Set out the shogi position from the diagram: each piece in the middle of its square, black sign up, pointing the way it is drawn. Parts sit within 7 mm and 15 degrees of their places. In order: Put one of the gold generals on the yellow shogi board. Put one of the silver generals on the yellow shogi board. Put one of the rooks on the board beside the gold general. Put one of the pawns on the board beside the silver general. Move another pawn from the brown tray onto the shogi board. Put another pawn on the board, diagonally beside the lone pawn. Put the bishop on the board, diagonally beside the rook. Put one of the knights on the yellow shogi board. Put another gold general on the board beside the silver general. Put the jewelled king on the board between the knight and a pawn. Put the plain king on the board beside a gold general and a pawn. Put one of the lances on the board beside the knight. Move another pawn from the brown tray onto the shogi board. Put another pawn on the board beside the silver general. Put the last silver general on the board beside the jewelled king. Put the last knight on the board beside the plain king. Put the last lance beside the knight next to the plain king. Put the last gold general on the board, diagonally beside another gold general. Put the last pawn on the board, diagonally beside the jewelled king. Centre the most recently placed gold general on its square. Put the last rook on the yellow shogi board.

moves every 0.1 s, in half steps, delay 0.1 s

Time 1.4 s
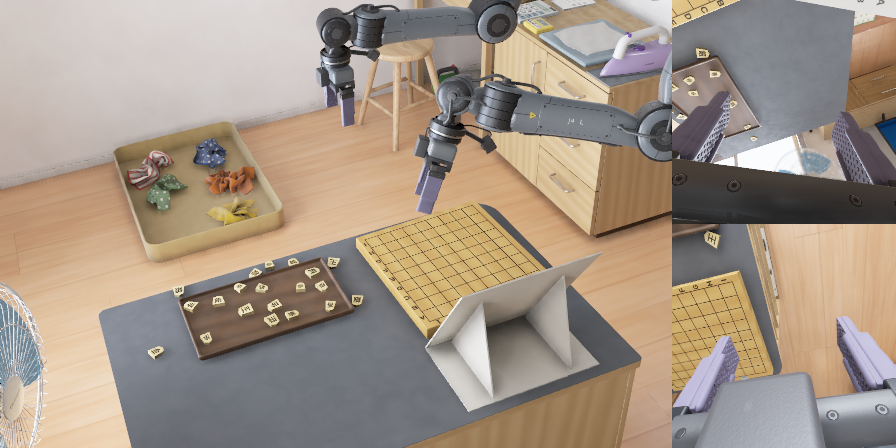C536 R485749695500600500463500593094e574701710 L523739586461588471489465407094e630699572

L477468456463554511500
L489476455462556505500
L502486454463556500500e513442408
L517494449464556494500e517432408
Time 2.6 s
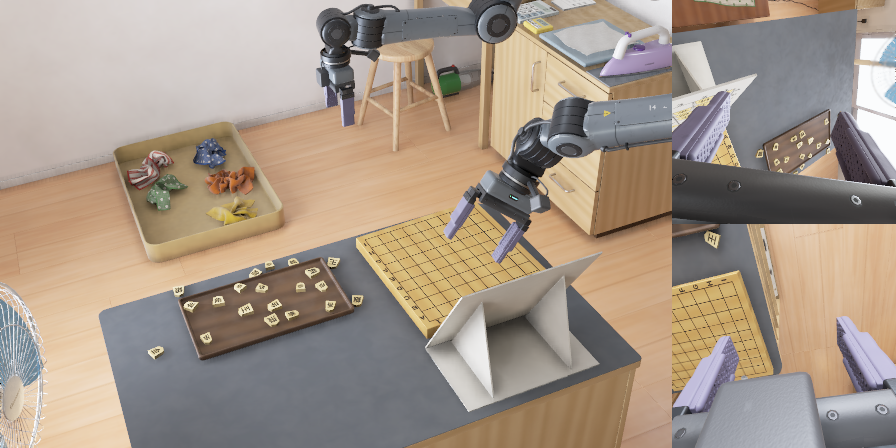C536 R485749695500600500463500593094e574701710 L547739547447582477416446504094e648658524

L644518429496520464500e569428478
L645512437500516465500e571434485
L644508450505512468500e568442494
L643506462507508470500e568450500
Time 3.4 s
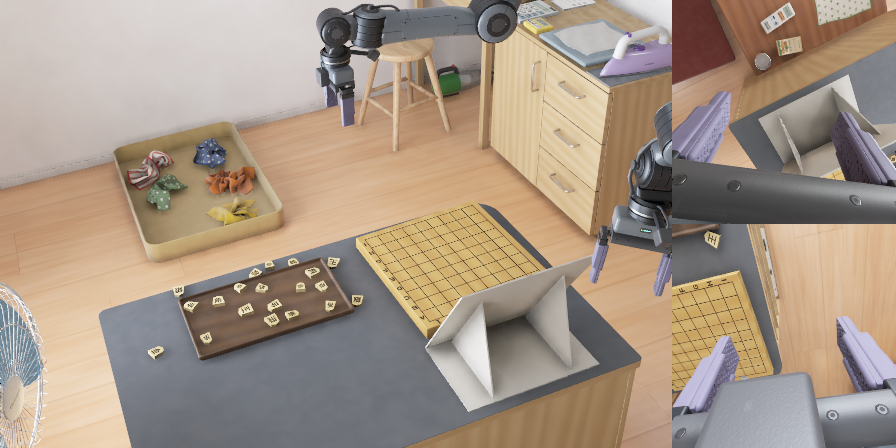C536 R485749695500600500463500593094e574701710 L608743524485598488403488523094e678631520

L584496507513500485500
Re500502500 L570496510512498489500e536486514
L554498510508498492500e529492512
L535498508507500494500e520494508
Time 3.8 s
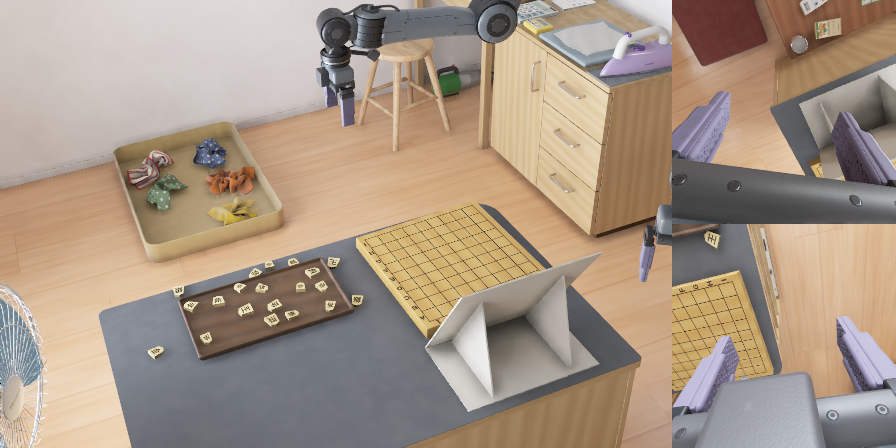C536 R485750695500600500463500593094e574701710 L629742525497600497402498522094e689626523

L524498507e512496505
L511498502501500498500
hold
hold
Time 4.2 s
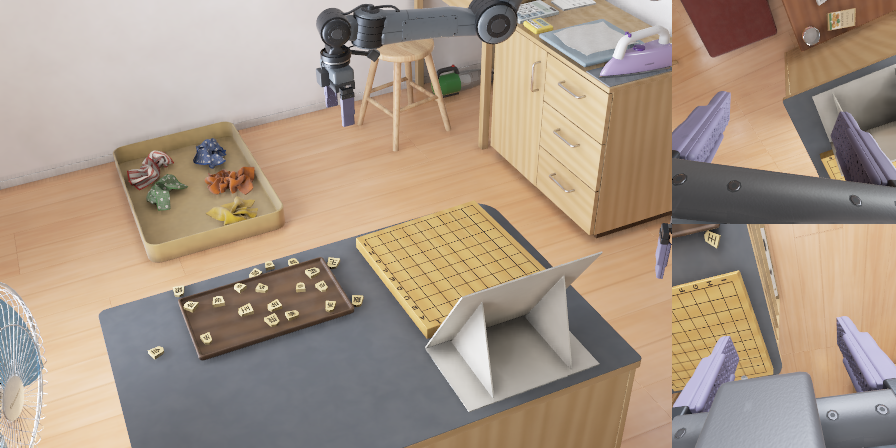C536 R485749695500600500463500593094e574701710 L633742526500600500402500522094e691626524

hold
hold
hold
R505500497500494502500
R511498493500486502500
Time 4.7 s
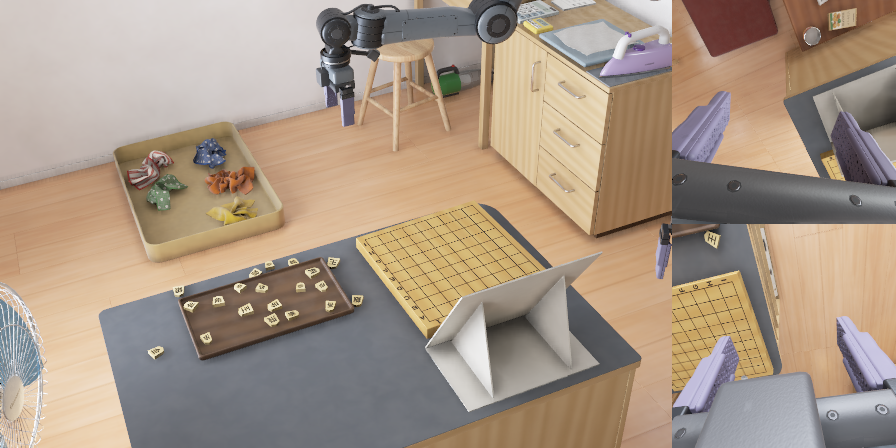C536 R485749695500600500463500593094e574701710 L633742526500600500402500522094e690626524

R520496489501476504500
R527494485501468506500
R539494481501460506500e541516509
R547490472499452506500e548516511
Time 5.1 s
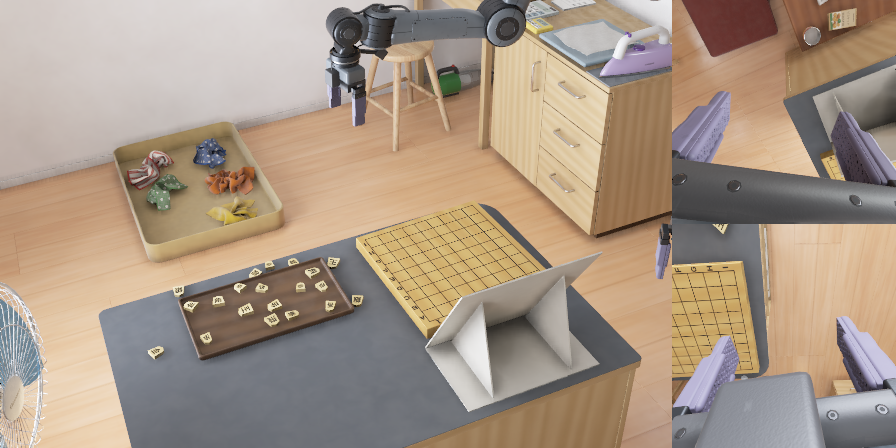C536 R490748692496600501445497583094e579703710 L633742526500600500402500522094e690626524

R554486467498446509500e554518512
R563484463498442511500e560518510
R571480461498438511500e564516512
R576474457498436509500e566512511
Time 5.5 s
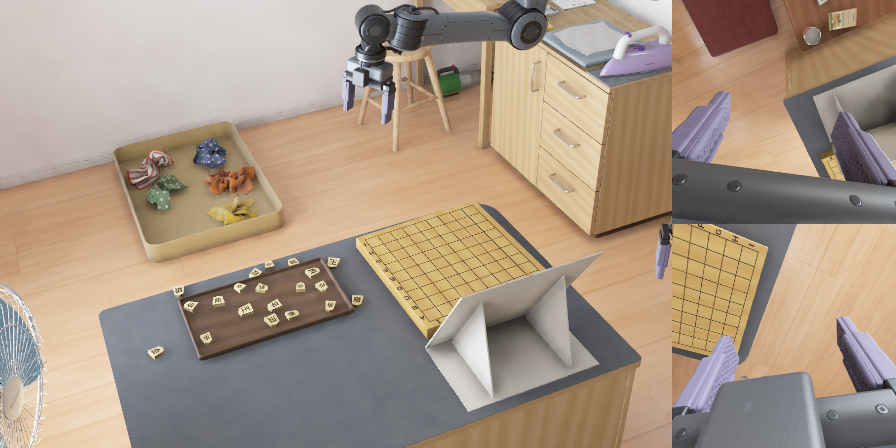C536 R503745685489599497416493553094e591707713 L633742526500600500402500522094e690626524

R580472454496436509500e566510509
R582470456494438510500e566506511
R581466458492442510500e564504512
R576464464492446510500e562502508
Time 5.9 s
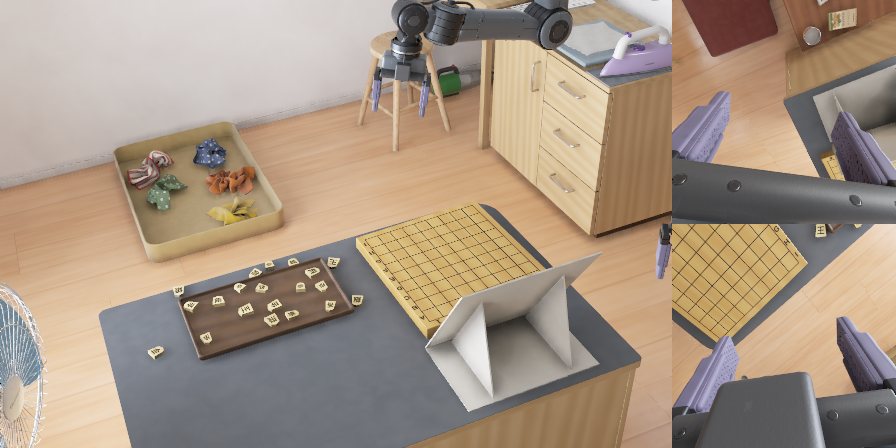C536 R521738675485598487401486508094e606710716 L633742526500600500402500522094e690626524

R571466469492452510500e555500508
R562468475492458510500e547496507
R549474480492466508500e538496505
R536480485493476506500
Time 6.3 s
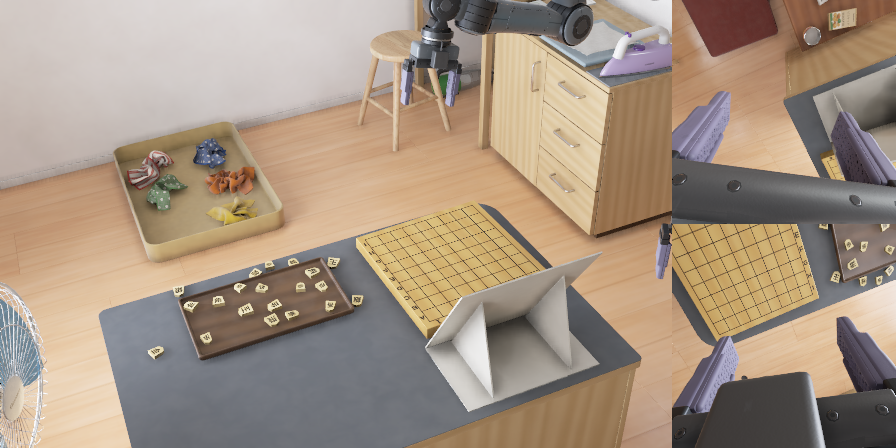C536 R535731668484596476406478475094e619709718 L633742526500600500402500522094e690626524

R524486490497486503500
R511492495499494502500
R502498500500498500500
hold
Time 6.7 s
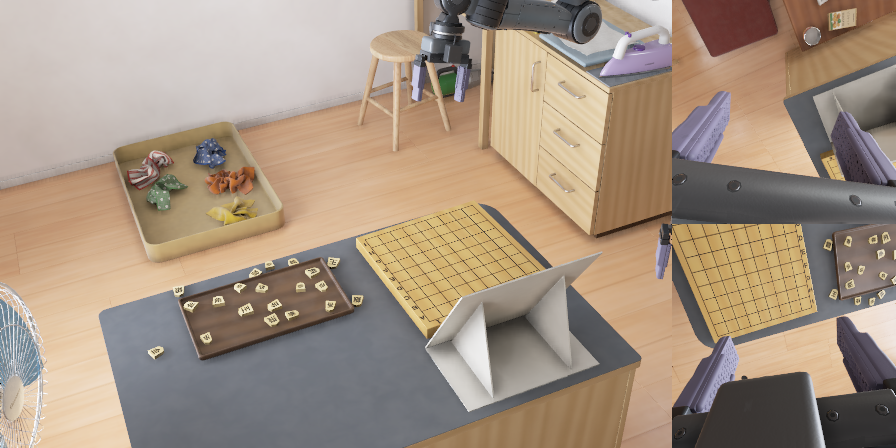C536 R540728667484594472409474467094e623709718 L633742526500600500402500522094e690626524

hold
B500501498
B501502494
L500500500 B503504487
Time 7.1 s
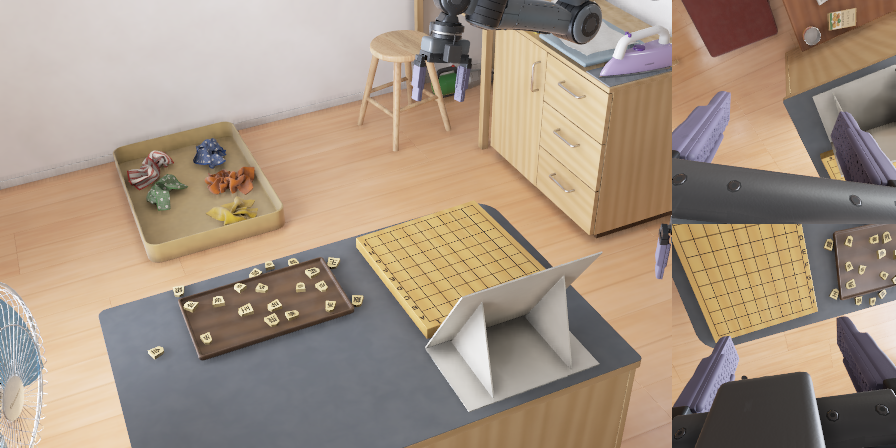C536 R540728667484595472409475468094e623709718 L632742526500600500403500522094e690625524

B504506479
B505509472
B506511465
B508512459
